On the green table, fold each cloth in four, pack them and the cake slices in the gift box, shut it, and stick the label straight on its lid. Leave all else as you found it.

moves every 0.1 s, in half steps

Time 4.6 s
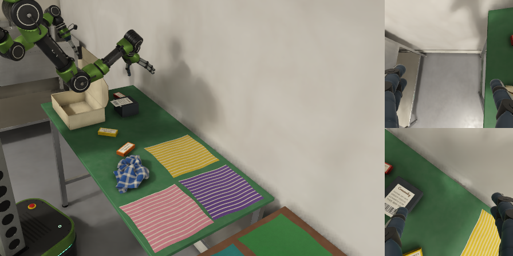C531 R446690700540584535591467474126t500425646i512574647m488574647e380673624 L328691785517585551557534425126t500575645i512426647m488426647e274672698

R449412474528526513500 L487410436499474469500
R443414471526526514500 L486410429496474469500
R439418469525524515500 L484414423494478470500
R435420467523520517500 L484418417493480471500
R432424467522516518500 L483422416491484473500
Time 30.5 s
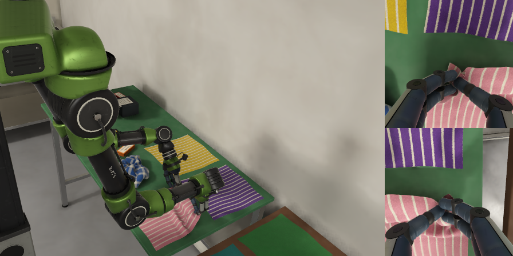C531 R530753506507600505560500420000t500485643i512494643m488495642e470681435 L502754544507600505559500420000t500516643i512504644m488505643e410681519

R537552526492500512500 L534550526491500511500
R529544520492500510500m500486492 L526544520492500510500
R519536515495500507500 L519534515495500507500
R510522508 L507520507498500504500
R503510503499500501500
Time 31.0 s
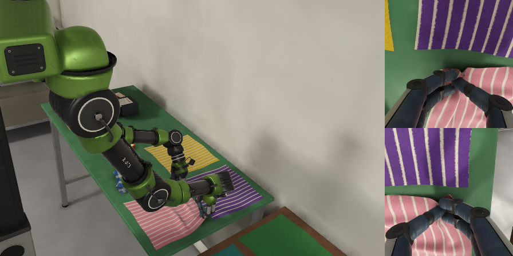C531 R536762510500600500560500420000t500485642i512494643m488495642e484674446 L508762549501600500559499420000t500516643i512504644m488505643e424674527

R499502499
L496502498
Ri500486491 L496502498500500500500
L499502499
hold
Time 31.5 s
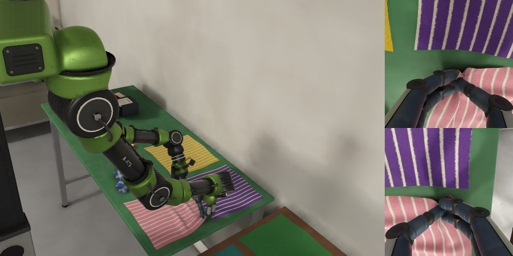C531 R536763510499600499560500420000t500485643i512494643m488495642e484674446 L508762549500600499560499420000t500516643i512504644m488505643e425673528

hold
L496500498
hold
hold
R496504498 L496504498
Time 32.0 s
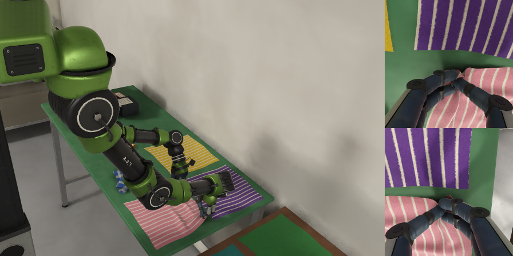C531 R536763510499600499560500420000t500485643i512494643m488495642e484674446 L508762549500600499560499420000t500516643i512504644m488505643e425673528

R497508497 L496508498
R497508497 L497508500
R497506497 L497506500
hold
hold
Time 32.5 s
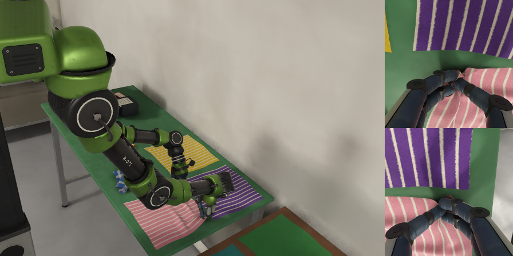C531 R536763510500600500560500420000t500485642i512494643m488495642e485674447 L508763549500600499559499420000t500516643i512504644m488505643e426673528

hold
Rt500521490i500487492m500487493 Lt500478490i500515491m500513492
Rt500513495i500499498m500499498 Lt500487495i500503497m500501498
Rt500497501i500519503m500519503 Lt500502501i500482502m500481503
Rt500487503i500526503m500527504 Lt500512503i500476503m500473504
Rt500484503i500532502m500526503 Lt500515503i500469503m500474503
Rt500483503i500530502m500526502 Lt500516503i500471502m500472502
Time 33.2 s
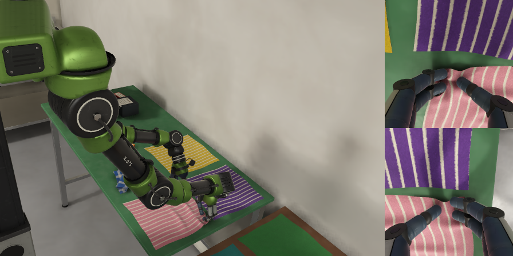C531 R537763510500600500560500420021t500477644i512515645m488515645e485673447 L508763549500600499559499420021t500524645i512485645m488486645e426673528

Rt500487502i500524501m500522501 Lt500511501i500476500m500476501
R494504500t500489502i500518501m500518501 Lt500509501i500482500
Rm500513500 L497504497i500487500m500488501
R494504500t500502500i500498500m500498500 Lt500501500i500495500m500495500
Rt500515496i500484498m500484498 Lt500489498i500511500m500508500
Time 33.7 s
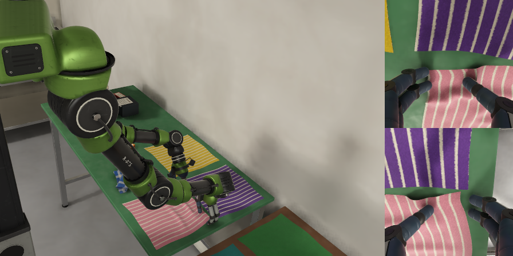C531 R537763510500600500560500420054t500468646i512539646m488537646e485674447 L508763549500600500560500420049t500530645i512462645m488466646e426673528

Rt500526492i500475496m500475496 L496502496t500478493i500522497m500518497
R496502498t500529488i500474494m500474493 L496502496t500471488i500528494m500525494
Rt500516494i500485497m500484496 Lt500480491i500520495m500519495
Rt500503501i500494500m500494500 Lt500493499i500509499m500509499
Rt500494506i500503503m500503504 L497500500t500527510i500486506m500484506
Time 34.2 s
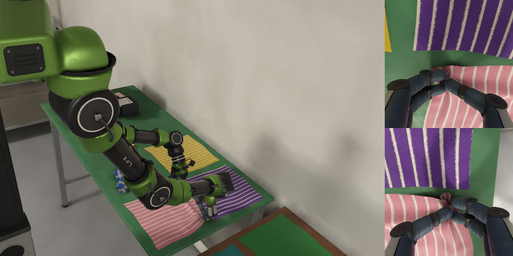C531 R536763511500600499560500420000t500496636i512512642m488509641e484674446 L508763549500600500559500420000t500503636i512488641m488489641e426673528

Rt500489507i500507504m500507505 L499502499t500533511m500481506
Rt500489506i500508504m500508504 L499502499t500523506i500486504m500485504
Rt500493503i500505502m500505502 Li500490502m500490502
Rt500496502 Lt500507501i500491501m500492501
Lt500506501i500491501m500492501
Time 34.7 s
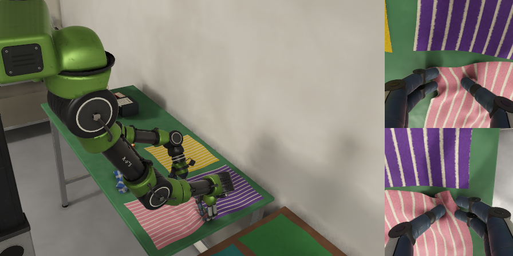C531 R536763510500600500560500420014t500486644i512519646m488515646e485674446 L508763549501600500559499420036t500528645i512476646m488475646e426673528

Lt500506501i500491501m500492501
hold
Lm500493502
Li500494502
Lm500493502
hold
Lt500502500
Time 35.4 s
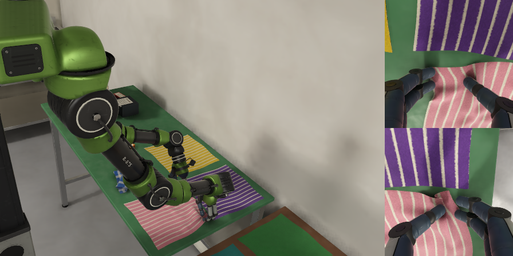C531 R536763510500600500560500420014t500486644i512519646m488515646e485674447 L508763549500600500560500420043t500531646i512471647m488472647e426673528

hold
R497490497 L492498500t500501500i500496501
R496474496500498500500 L490480501500502500500
R496456496501496499500 L489462499t500498500i500498501
R495446494t500489500i500507500m500509500 L489448499500504500500t500497500i500502500m500502500
R495442491501496499500t500487500i500509500m500512500 L487444498500504500500i500504499m500505499
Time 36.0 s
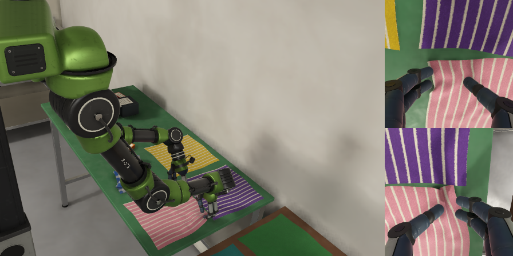C531 R536757510500600500561500421020t500482645i512520646m488518646e482676444 L507758549500600500559500419047t500531646i512468648m488466648e422675526

R495444491500496500500 L489444499500504500500i500504499
R497456494 L492456500m500504499
hold
R499490499 L497490500
hold
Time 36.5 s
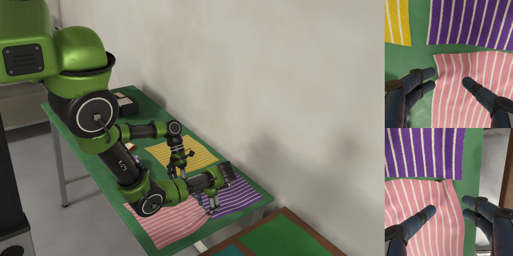C531 R536750509500600500562500422040t500471645i512528646m488528646e480677442 L506750549500600500557500418041t500530646i512471647m488472647e420677525

L499498499
hold
hold
hold
hold
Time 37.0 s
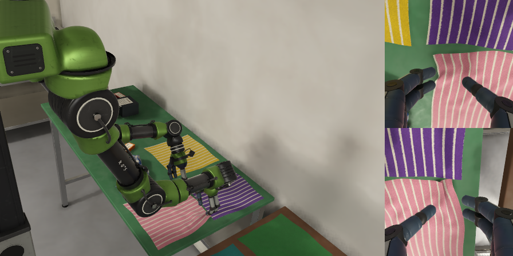C531 R536749509500600500562500422040t500471645i512528646m488528646e480677442 L506750549500600500557500418041t500530646i512471647m488472647e420677525

L499498499
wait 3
R496492498 L497494497
R496478498e501480501 L497480497e504480502
R499462499e503462503 L497464500e506460503
R499454499e504448504 L497452500e507448505
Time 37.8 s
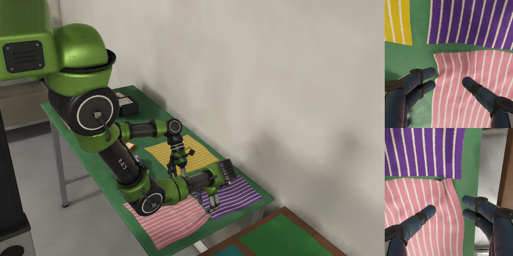C531 R536746509500600500562500422040t500471645i512528646m488528646e479675442 L506747549500600500557500418041t500530646i512471647m488472647e419674525

R499458499e504452504 L497458500e507452505
R497472500e504468504 L499472499e506468503
L499486499
hold
hold
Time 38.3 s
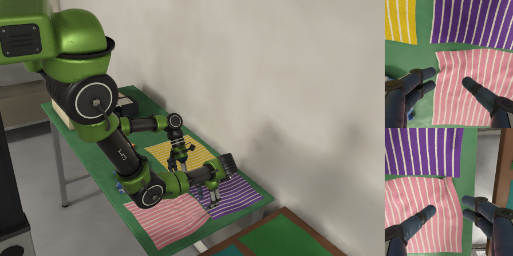C531 R535741509500600500562500422040t500471645i512528646m488528646e480669442 L506742549500600500557500418041t500530646i512471647m488472647e420668525

hold
R497500494500492500500 L493500498500508500500t500498500i500502500m500501500
R495502488500484500500t500505499i500496499m500496499 L487502498500516500500t500494498i500505499m500505499
R492508483500474500500t500502500i500498500m500498500 L482506498500528500500t500497499i500503499m500502499
R488512478500466500500t500506499i500496500m500496500 L478510496500536500500t500493498i500506499m500506499
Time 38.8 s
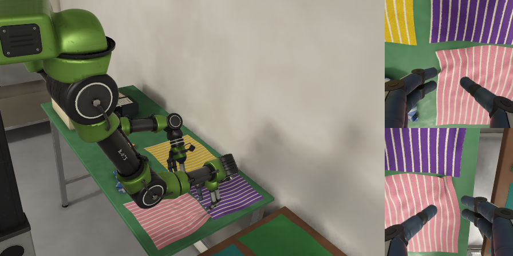C531 R535742508500600500568500427036t500474645i512526646m488526646e480669442 L504742549500600500550500414034t500526645i512475646m488475646e420668525

R487514477500460500500t500499501i500500501m500500501 L475512496500540500500t500501501i500499501m500499501
R486514475500458500500t500505499i500496499m500497499 L473512495500542500500t500502501i500499501
R486514475500456500500t500497501i500501500m500501500 L472512493500544500500
R483516475500456500500 L472514490500544500500i500499500m500499500
R480516478500456500500i500502501 L474514489500544500500
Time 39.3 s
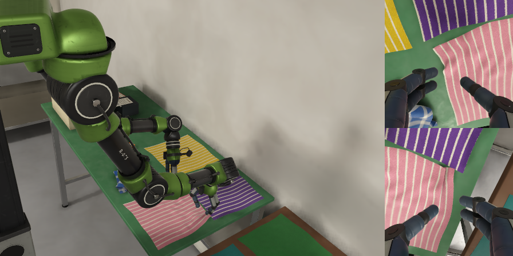C531 R533745503500600501587500451034t500474645i512525646m488525646e481668442 L499746548500600500522500402035t500527645i512475647m488474647e420668526

R478516479499458499500m500501501 L475514488499542501500
R478514482499458499500 L477514486499542501500
R478514482500458500500 L477514486500544500500
R477514483499456501500 L475514485500544500500
R475514482499456501500 L474514483500544500500
